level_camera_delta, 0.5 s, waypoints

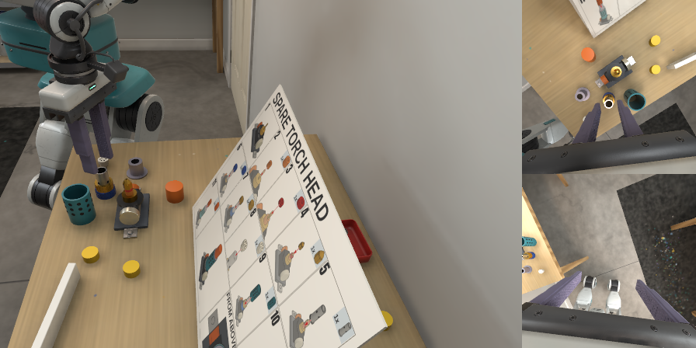R -673 268 692, 0 100 0, -95 0 32, 128. L -276 459 587, 1 100 0, -27 0 -96, 39. Base. Camera 547, 4 63 78, 100 -6 0

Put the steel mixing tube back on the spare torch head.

R500500500 L499532501500498500500 B500500500
